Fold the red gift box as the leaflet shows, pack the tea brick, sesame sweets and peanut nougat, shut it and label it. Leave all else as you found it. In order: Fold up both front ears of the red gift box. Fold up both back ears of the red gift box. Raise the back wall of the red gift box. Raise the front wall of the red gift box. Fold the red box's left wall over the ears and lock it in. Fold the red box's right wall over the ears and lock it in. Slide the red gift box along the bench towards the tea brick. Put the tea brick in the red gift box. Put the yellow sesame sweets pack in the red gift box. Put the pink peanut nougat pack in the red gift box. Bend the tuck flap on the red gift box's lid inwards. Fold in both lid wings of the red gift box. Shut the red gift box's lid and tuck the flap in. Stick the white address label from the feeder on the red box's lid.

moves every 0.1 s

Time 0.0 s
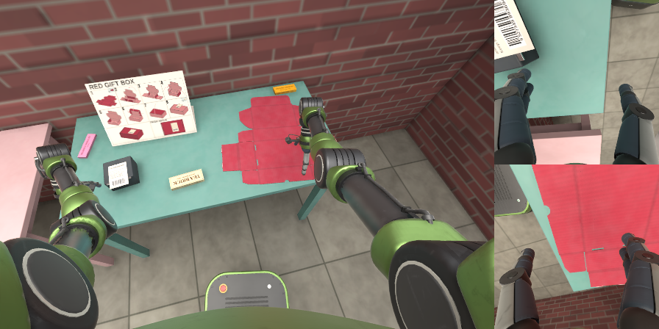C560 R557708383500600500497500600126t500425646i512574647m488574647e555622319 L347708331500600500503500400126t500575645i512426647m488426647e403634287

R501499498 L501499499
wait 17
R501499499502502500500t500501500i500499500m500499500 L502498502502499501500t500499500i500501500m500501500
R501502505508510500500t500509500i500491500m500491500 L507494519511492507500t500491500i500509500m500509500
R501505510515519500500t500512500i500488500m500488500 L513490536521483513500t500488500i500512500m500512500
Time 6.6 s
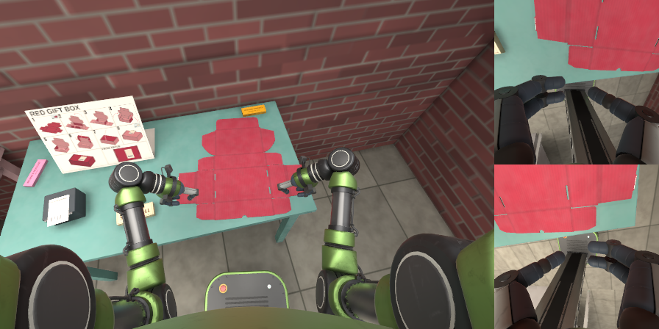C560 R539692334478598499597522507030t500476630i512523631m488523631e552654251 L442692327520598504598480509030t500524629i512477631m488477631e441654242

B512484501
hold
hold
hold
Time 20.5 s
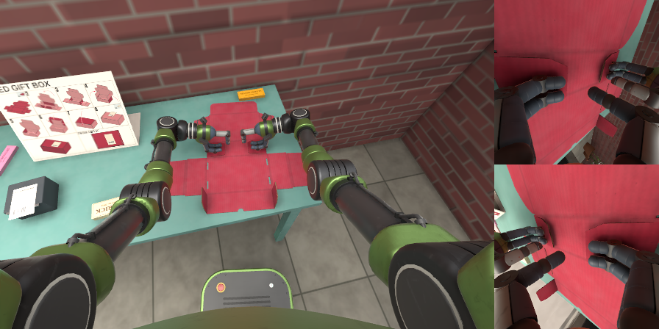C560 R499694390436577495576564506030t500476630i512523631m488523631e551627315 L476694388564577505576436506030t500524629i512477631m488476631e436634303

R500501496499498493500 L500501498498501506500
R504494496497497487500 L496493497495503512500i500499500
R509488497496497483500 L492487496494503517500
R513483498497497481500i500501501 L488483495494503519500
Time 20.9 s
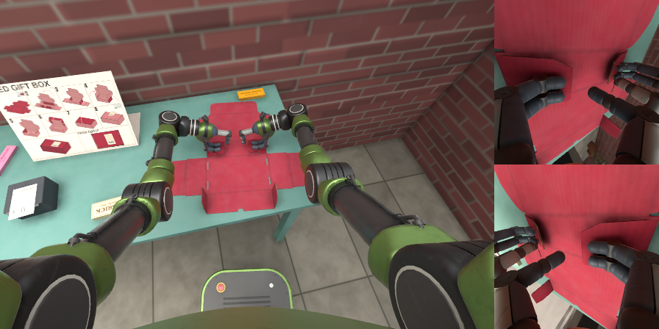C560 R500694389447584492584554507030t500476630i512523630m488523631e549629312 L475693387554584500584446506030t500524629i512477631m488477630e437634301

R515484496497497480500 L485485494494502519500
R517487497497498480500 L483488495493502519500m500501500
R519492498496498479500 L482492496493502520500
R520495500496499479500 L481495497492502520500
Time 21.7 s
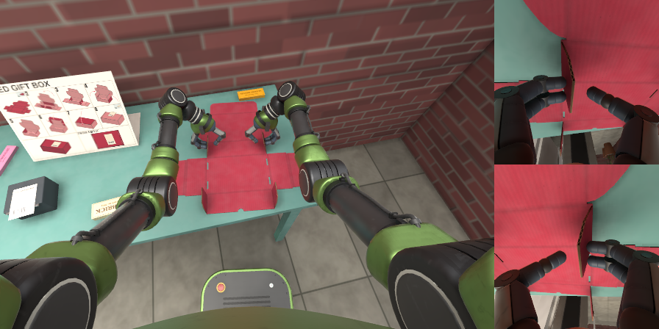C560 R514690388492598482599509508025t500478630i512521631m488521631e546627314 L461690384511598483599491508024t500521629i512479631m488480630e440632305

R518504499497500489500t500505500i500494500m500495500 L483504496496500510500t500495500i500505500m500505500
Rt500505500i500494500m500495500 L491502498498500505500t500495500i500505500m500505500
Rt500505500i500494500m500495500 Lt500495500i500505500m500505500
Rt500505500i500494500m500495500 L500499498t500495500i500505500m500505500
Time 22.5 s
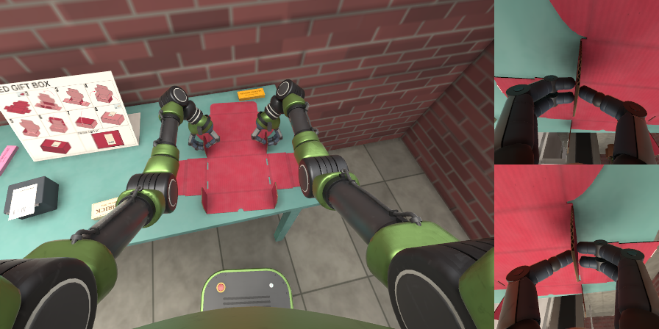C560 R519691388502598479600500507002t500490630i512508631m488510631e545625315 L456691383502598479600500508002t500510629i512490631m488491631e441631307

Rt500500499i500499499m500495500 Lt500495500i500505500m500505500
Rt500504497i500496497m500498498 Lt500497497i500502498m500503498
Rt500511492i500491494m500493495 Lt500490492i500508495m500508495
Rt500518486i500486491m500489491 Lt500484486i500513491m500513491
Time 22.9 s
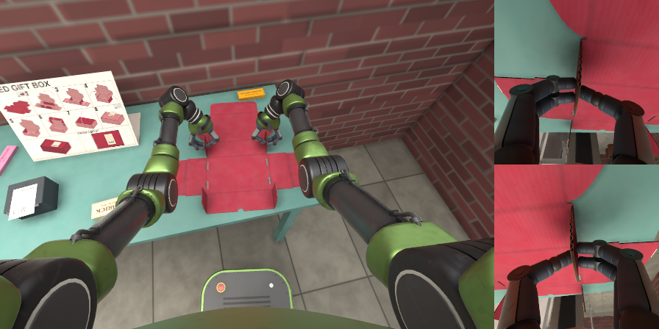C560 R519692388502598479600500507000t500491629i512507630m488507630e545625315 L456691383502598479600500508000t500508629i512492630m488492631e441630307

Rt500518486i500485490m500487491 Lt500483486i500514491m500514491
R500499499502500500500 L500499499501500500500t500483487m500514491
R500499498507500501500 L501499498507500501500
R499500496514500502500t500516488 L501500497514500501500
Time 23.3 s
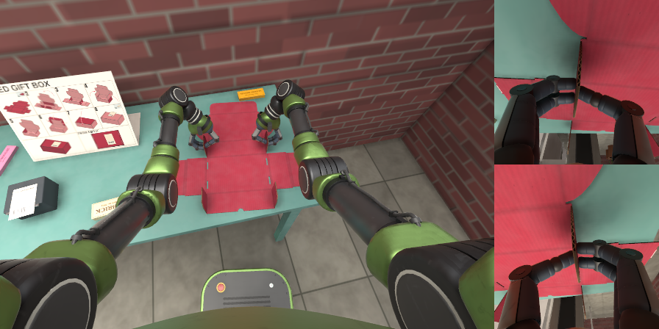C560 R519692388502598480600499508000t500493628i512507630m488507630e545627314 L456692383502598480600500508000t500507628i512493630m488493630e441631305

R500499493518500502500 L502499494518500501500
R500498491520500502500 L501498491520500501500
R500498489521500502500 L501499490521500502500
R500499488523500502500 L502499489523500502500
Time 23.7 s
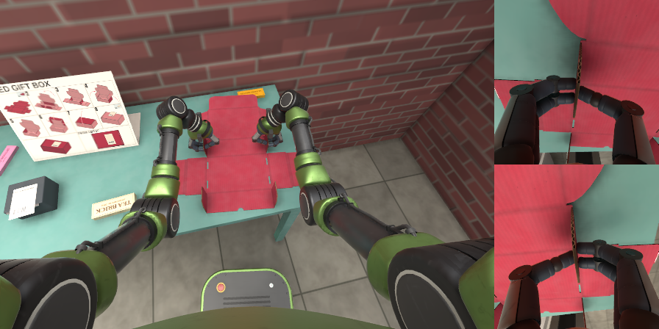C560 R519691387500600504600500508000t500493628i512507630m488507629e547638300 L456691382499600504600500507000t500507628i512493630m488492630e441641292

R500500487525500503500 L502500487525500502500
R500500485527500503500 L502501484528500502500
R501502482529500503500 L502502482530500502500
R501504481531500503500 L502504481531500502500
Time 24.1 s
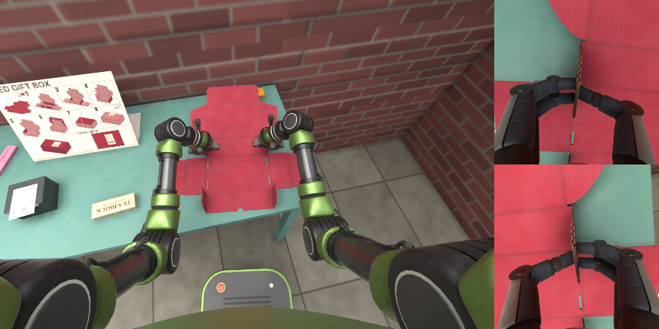C560 R520690384497594534600500507000t500493628i512507630m488507629e549649280 L457690379497594535600501507000t500507628i512493630m488492629e442650272

R501507480532499503500 L502507480532500502500
R500509480532499503500 L503509480532500502500
R500511481531500503500 L503511481531500502500
R501512482529500503500 L502512482529500502500
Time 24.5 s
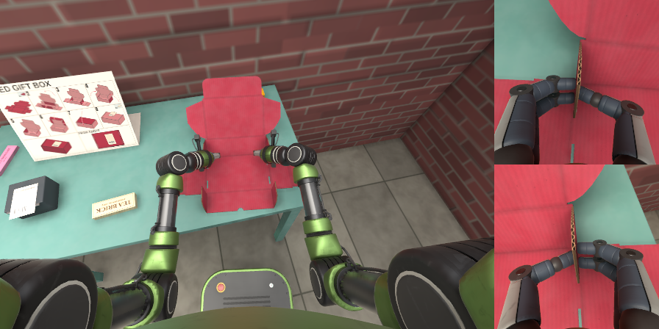C559 R520691379494574567600500508000t500493628i512507630m488507629e552654258 L457691374495574567600500508000t500507628i512492630m488492630e442654250

R501513484524500502500 L501513484524500502500t500485488i500515490
R501513487519500501500 L501513487519500501500
R501510491511500501500 L501510491511500501500
R500507494 L501507494505500500500
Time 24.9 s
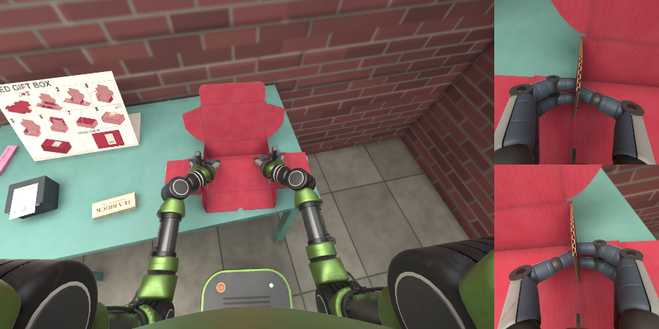C559 R520694376494555583600500508000t500493628i512507630m488507630e553654246 L457694371493555583600500508000t500507628i512492629m488492630e442654237

L501504497
hold
hold
R500502497490499499500t500508495i500491496m500493496
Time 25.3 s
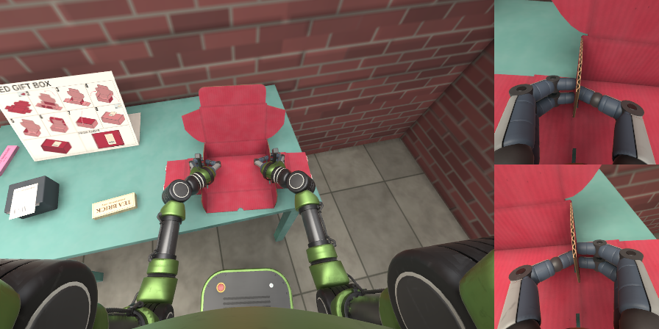C559 R520694375494554584600500507000t500493628i512507630m488507630e553654245 L457694370493554584600500508000t500507628i512492629m488492630e442654236

R500502497480500499500t500501500i500499500m500499500
R501501497473500498500t500498500i500501500m500501500 Lt500485489i500514492m500515490
R502501497472501497500t500497500i500503500m500503500
R503500498480501498500t500497499i500504500m500504499
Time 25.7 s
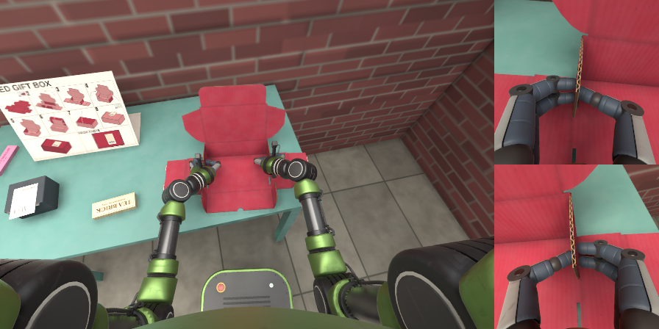C559 R520695374495574567600500508001t500490628i512509630m488509631e552654252 L457694370493554584600500508000t500507628i512493629m488492630e442654236

Rt500502499i500498499m500497498
R501499499496500500500t500510494i500491496m500490495
Rt500516489i500486492m500485492
Rt500499502i500501501m500500501
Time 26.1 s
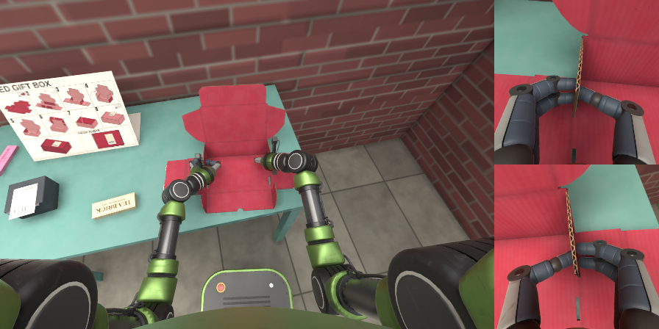C559 R521695373496580560600500507000t500492627i512507629m488508629e552654256 L457694370493554584600500508000t500507628i512493629m488492630e442654236

Rt500505497i500496498m500496498
Rt500511492i500491495m500490494
Rt500516487i500487492m500487491
R500501500t500515488
R500503499t500515489m500486492 Lt500489493i500511494m500512492
R500503499 L501502498t500496498i500504498m500505498
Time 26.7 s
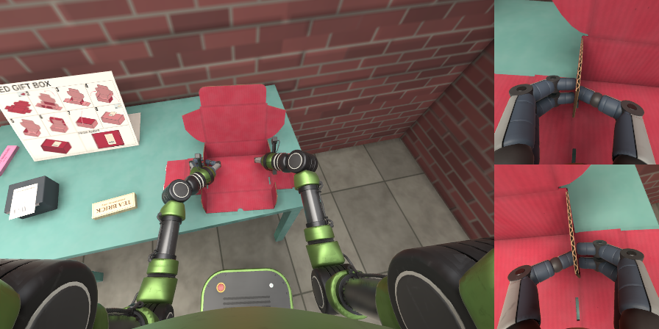C559 R521695374496580560600500507000t500493627i512507629m488508629e552654256 L457694370493554584600500508000t500507628i512493629m488492630e442654236

L501500498t500501500i500499500m500499500
L500498499t500502500i500498500m500498500
L500497498t500503499i500497500m500497499
L501495488t500504499i500496500m500496499
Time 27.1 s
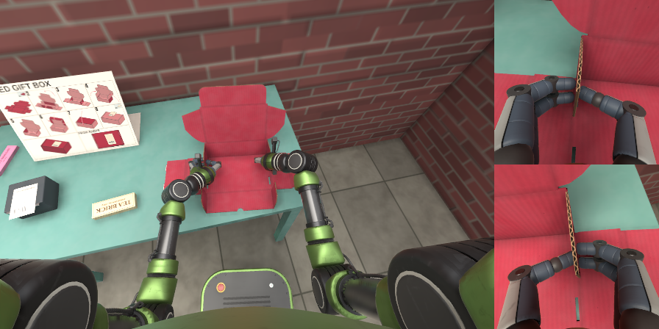C559 R521695374496580560600500507000t500493627i512507629m488508629e552654256 L457694370493554584600500508002t500509628i512490630m488490631e442654236

L503495475501500500500t500513500i500488500m500488499
L504495466t500512501m500490500
L504495463502501500500i500492501
L504494462503501500500t500503501m500497501
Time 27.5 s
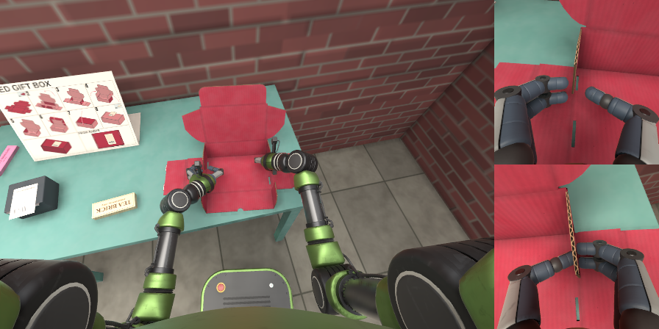C559 R521695374496580560600500507000t500493627i512507629m488508629e552654256 L458692362493554584600500508022t500520628i512481630m488481630e442653226

L504495461505501500500t500501501
L504496459511500501500
L503497458518500501500
L502498458522500502500
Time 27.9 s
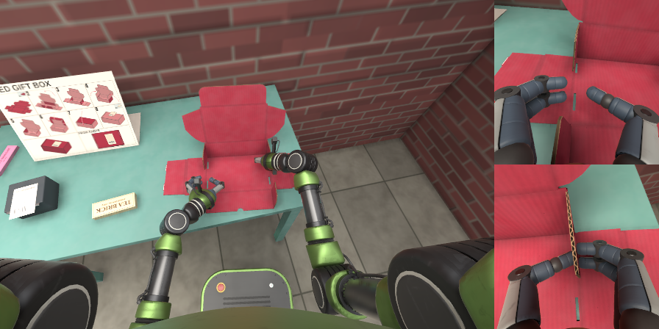C559 R521695374496580560600500507000t500493627i512507629m488508629e552654256 L460690347494544590600500507025t500522629i512479630m488479631e440648211

L501499459523500502500
L499499467519499502500
L499500480512499502500
hold
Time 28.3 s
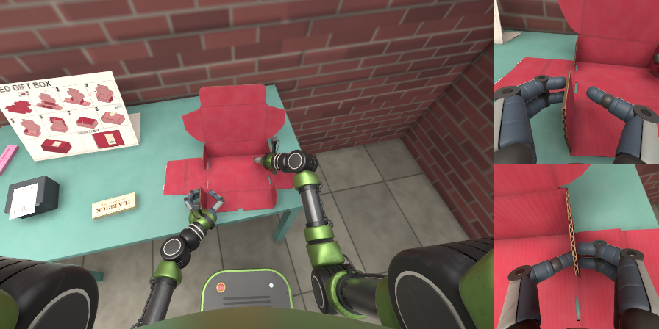C559 R521695374496580560600500507000t500493627i512507629m488508629e552654256 L460690335493522597600500507025t500522629i512479631m488479631e437643201

L500500499502500500500
L500499500
hold
hold
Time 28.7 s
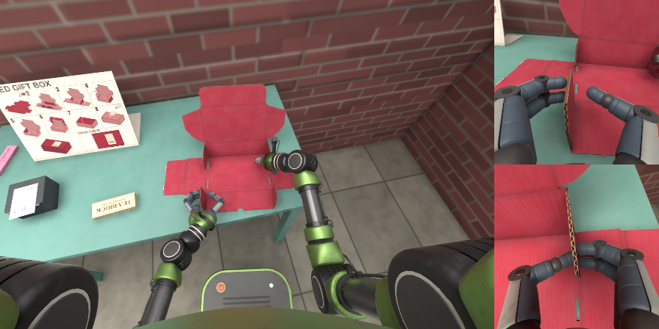C559 R521695374496580560600500507000t500493627i512507629m488508629e552654256 L460690335493521598600500507025t500522629i512479631m488479631e437643201

hold
L500500500
L500500501
hold
L500500501
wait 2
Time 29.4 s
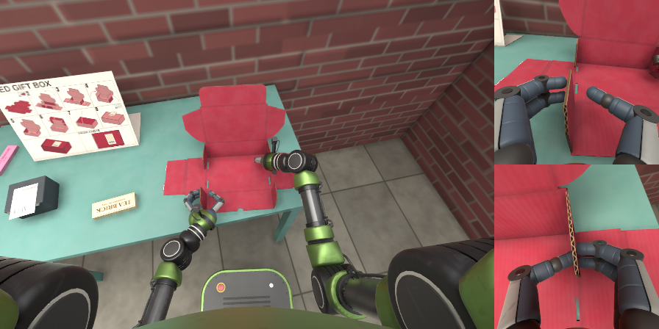C559 R521695374496580560600500507000t500493627i512507629m488508629e552654256 L460690335493521598600500507025t500522629i512479631m488479631e438643201

hold
L501500500507500501500t500495500i500505500m500505500
L501500499512501501500
L500500499512500501500t500495500i500505500m500505500
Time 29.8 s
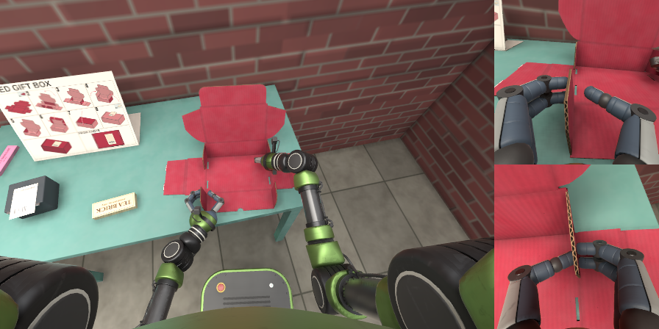C559 R521695374496580560600500507000t500493627i512507629m488508629e552654256 L460690335494513599600500506018t500518629i512483631m488483631e437644202

Lt500495500i500505500m500505500
Lt500495500i500505500m500505500
Lt500495500i500505500m500505500
Lt500495500i500505500m500505500
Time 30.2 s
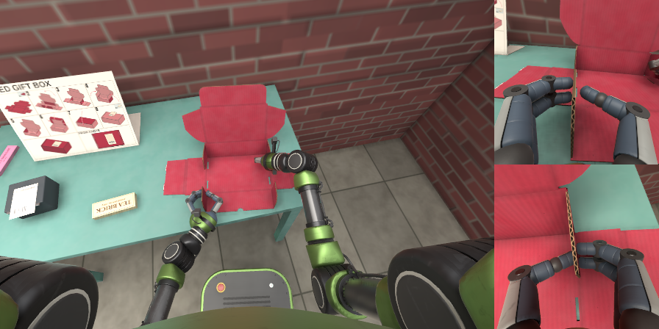C559 R521695374496580560600500507000t500493627i512507629m488508629e552654256 L460689335493509599600500507007t500513629i512488631m488488631e438644203

Rt500514490m500486491 Lt500495500i500505500m500505500
Lt500495500i500505500m500505500
Lt500495500i500505500m500505500
Lt500497498i500502498m500503498
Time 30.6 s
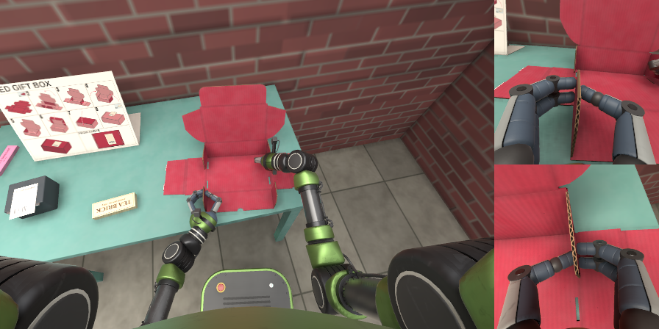C559 R521695374496580560600500507000t500493627i512507629m488508629e552654256 L460689335493509599600500507000t500509630i512492631m488492632e437644203

Lt500490492i500507495m500508494
Lt500484486i500512491m500513490
L500500500499500500500t500483485i500514491m500514490
L501500501495501500500t500483487
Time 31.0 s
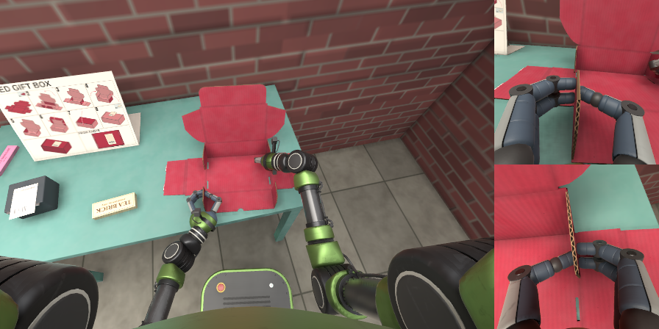C559 R521695374496580560600500507000t500493627i512507629m488508629e552654256 L460689335493509599600500507000t500507628i512493630m488493630e437644203

L503500502490501499500
L503499504485501499500t500484488
L502499506482500498500m500515491
L500499508480500498500
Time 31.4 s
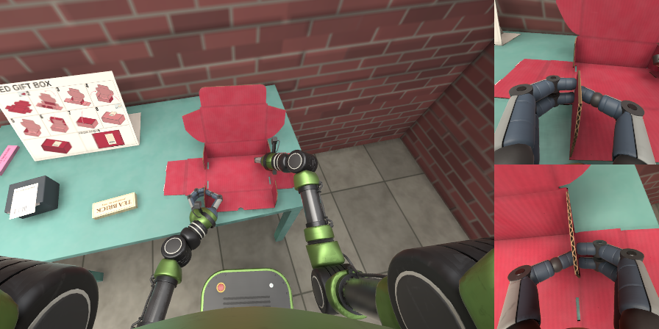C559 R521695374496580560600500507000t500493627i512507629m488508629e552654256 L461689337494523597600500506000t500507628i512493629m488492630e438644202

L500499510478500498500
L500500513475500498500
L499501515472500498500
L498503516469500497500
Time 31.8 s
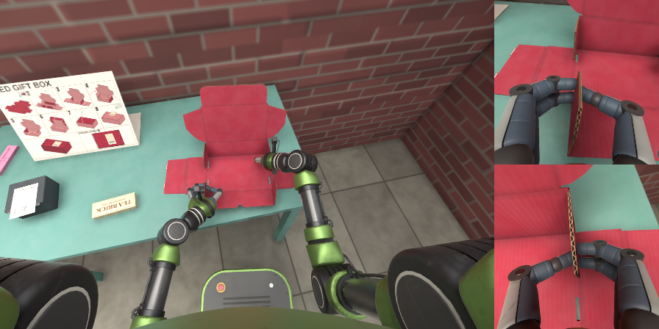C559 R521695374496580560600500507000t500493627i512507629m488507629e552654256 L461690341495553585600500506000t500507628i512493629m488492631e439646207

L498505517466500497500i500513493m500517489
L498507518463500497500
L498509518462500497500
L498512518461499497500
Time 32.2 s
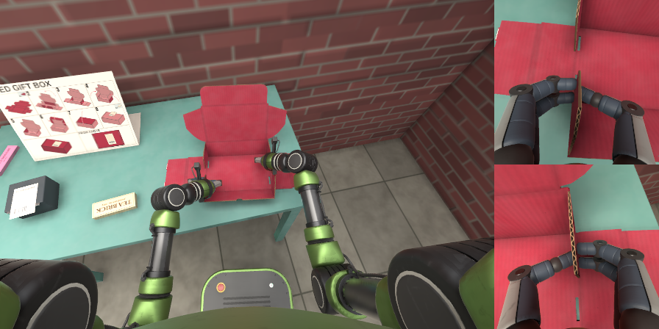C559 R521696374496580560600500507000t500493627i512507629m488507629e552654256 L460691346496580560600500506000t500507628i512493629m488492631e442652225

R499502499499500499500 L498514517461499497500
R499503499499500494500 L499515515462500497500
R499503498498500489500 L500516513464500497500
R499503498497500485500 L500516510468500497500
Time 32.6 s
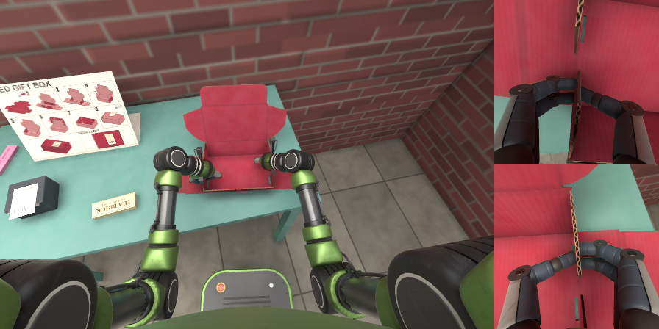C559 R521696374503580559599492506000t500493626i512508629m488507629e552654257 L460696351498599514600501507000t500507627i512493630m488492630e442654253

R499504498498500484500 L500515508474500497500
R499503497509498487500 L500510505483500498500
R500504496520496492500t500513492i500486492
R500506495524494496500
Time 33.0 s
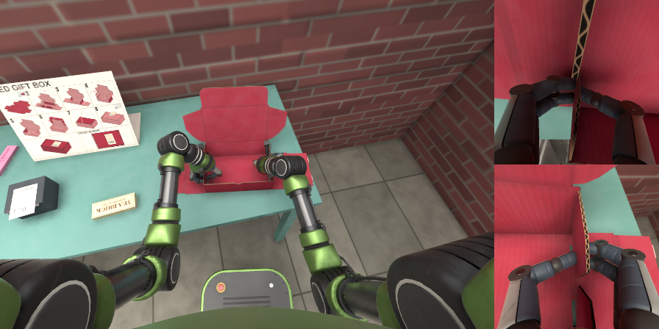C559 R521696373512571569597477506000t500494626i512509630m488506629e552654253 L459699351499600494600501507000t500507627i512493630m488492630e443652267

R500508496522495499500
R500509497519495500500i500484490
R500510497516496501500
R500508498511497500500
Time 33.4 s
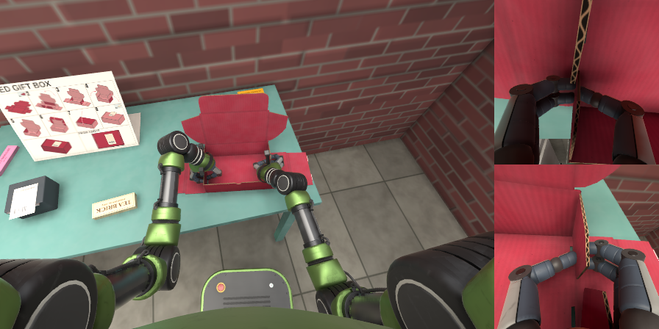C559 R521697374509557582597477506000t500494626i512509631m488506629e554654245 L459699352499600495600501507000t500507627i512493630m488492630e442652268

R501509497t500514489i500485490m500488493
Lt500485489m500516489
hold
hold
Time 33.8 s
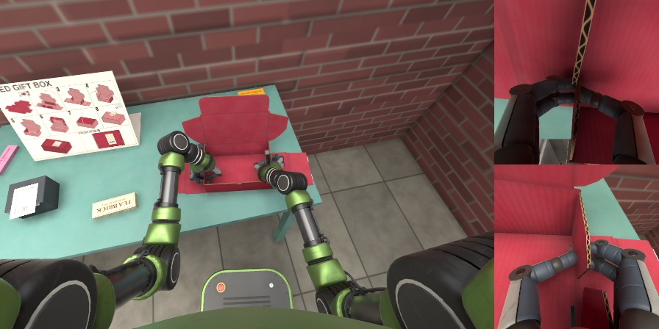C559 R522697374509558581597476506000t500494626i512509631m488506629e554654246 L459699352499600495600501507000t500507627i512493630m488492630e443652268

L502501500t500489492i500511494m500512492
L502499500t500496498i500504498m500505498
L502498500t500501500i500499500m500499500
L501494499501501499500t500502500i500498500m500498500
L500483497506502500500t500503500i500496500m500497500
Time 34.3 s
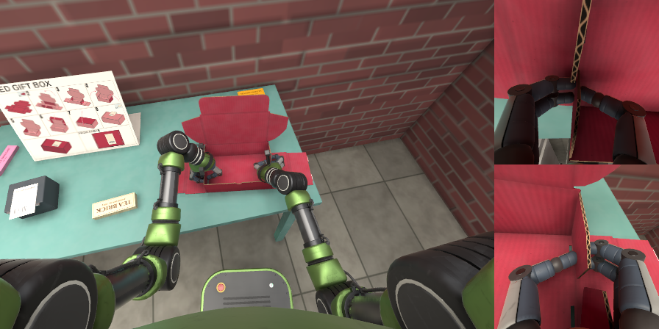C559 R522697373509558581597476506000t500494626i512509631m488506629e554654245 L460698352500600495600500507001t500509628i512491630m488490630e443652268

L499469495512503500500t500504499i500496499m500496499
L499460494517503500500t500513500i500488500m500488500
L498458493518504500500t500520501i500481500m500481500
L494461492519504501500t500526510i500475509m500475509
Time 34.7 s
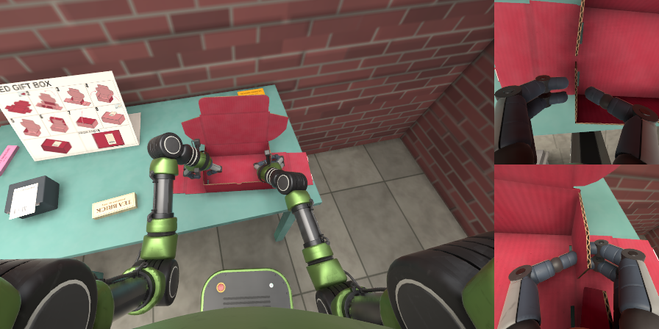C559 R522697374509558581597476506000t500494626i512509631m488506629e554654246 L459685350500599515600499503029t500524629i512478630m488477630e443653260

L487466489519505501500t500520512i500479511m500480511
L472477483519506500500
L458489477518507499500t500506505i500494505m500494505
L448498473518508498500
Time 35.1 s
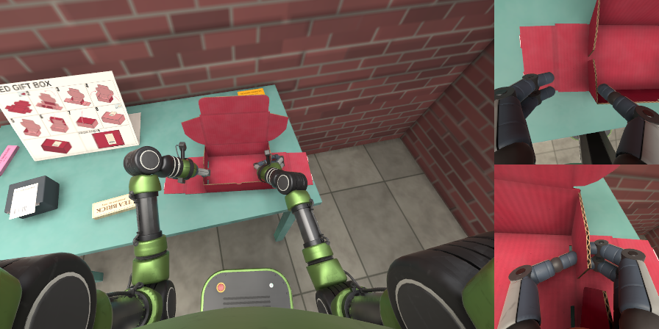C559 R522697374509558581597476506000t500494626i512509631m488506629e554654246 L450678346502594534600499496062t500540640i512460641m488461641e443654247

R500508498508497501500 L444501472519509499500
R501508498508497506500 L444503473519509499500
R502507498507498512500 L447506475520509499500
R504507498507498516500 L454515480521509500500
